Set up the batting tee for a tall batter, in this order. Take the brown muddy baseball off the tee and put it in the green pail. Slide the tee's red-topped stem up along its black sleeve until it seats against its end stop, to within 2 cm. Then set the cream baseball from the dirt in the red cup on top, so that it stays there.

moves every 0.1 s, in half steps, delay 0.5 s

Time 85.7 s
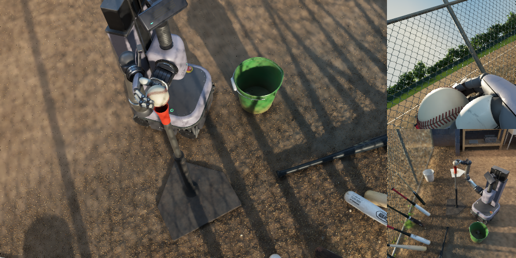C562 R445749412589507454456478413065t512500606i518577606m504578606r489574603e413828449

R500532500
R500536500
R499534501
R499526501
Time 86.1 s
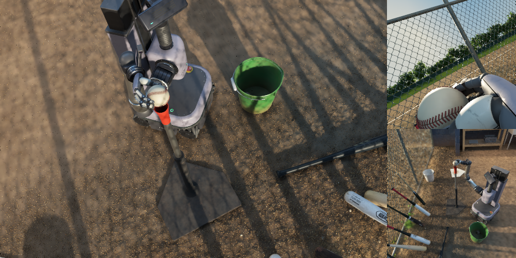C562 R445750412589507454456478413065t513500606i518577606m504578606r489574603e413829448

R500516500
R501508501
hold
Rt501532499
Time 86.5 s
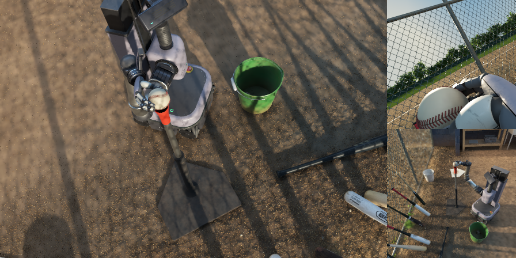C562 R445755412588507454456478413065t513500606i518577606m504578606r489574603e411832446

hold
hold
Rt501516501i499489500m500495500r500499500
Rt501500500i500500501m500499500r500499500
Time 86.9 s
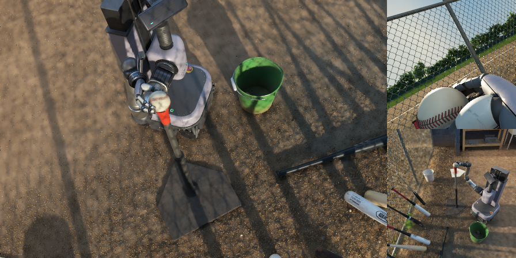C562 R445758412589507454456478413065t513500606i518577606m504578606r489574603e410836445

Rt500499500i500501500m500502500r500502500
Rt500498500i500502500m500503500r500503500
Rt500499500i500503500m500504500r500505500
hold
Rt501500500
hold
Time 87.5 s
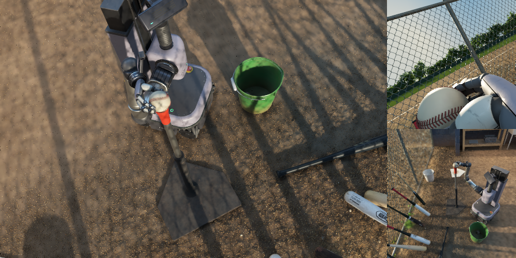C562 R445758412589507454457478413068t513498605i518578606m503579606r489574603e410836445

R499498501t500497500i500505499m500506500r500507500
R494498506t500496499i500506499r500508499
R480494512t500495498i500505498m500505499r500508499e507496501
R464490521r500505499e506490503
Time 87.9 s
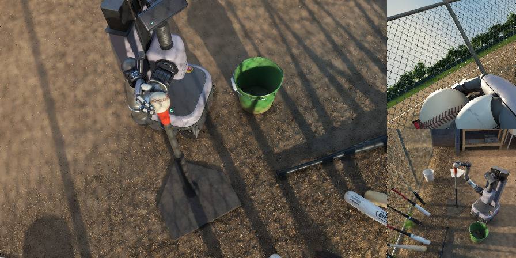C562 R445758412589507454456478413074t513496605i518582606m503583606r489579603e410836445

R447486529i500503499
R433482538t499498500
R425482541
R420480543
R426482540
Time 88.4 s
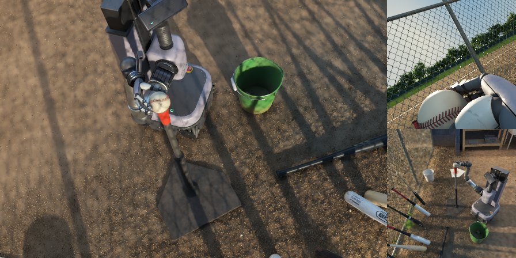C562 R443758413589507454457478413081t513492604i518586605m503589606r489588603e410836445

R434482537
R450486529
R467490521
R483494512
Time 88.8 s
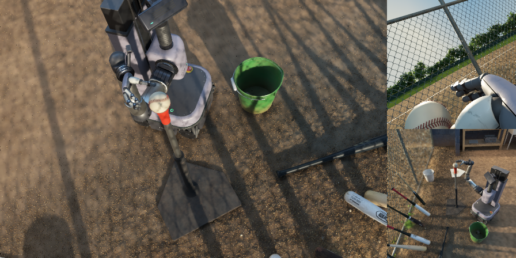C562 R432755419589507454457478413081t512489603i518589604m503589605r489590602e410833446

hold
hold
hold
hold
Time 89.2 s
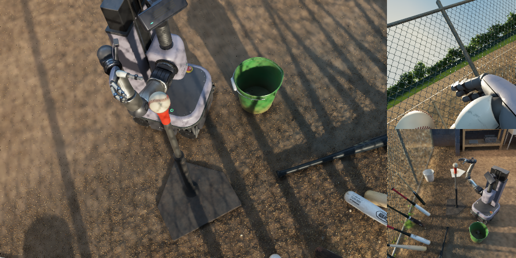C562 R421752424589507454457478413081t512490603i518589604m503590605r489590602e407828450

hold
hold
hold
hold
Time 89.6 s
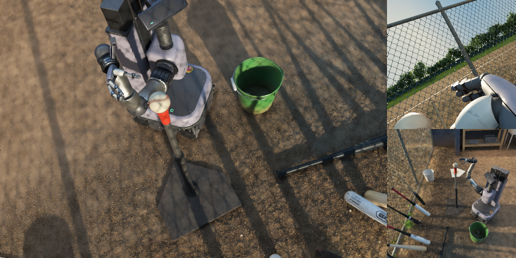C562 R420752425589507454457478413081t512490603i518589604m503590605r489590602e406828450

hold
hold
hold
hold
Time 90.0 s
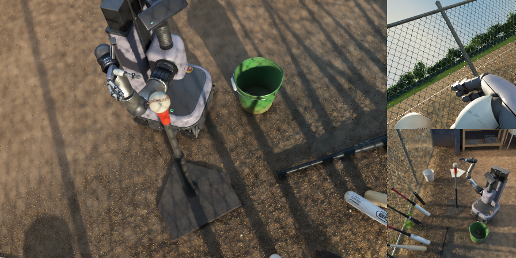C562 R420752425589507454456478413081t512490603i518589604m503590605r489590602e406828450

hold
hold
hold
hold
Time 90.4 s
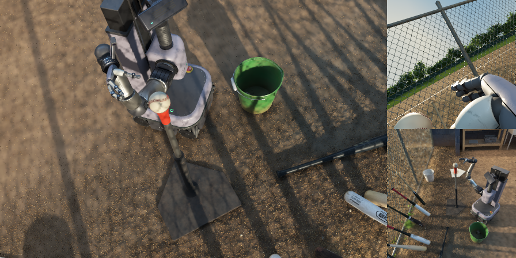C562 R420752425589507454456478413081t512490603i518589604m503590605r489590602e406828450

done
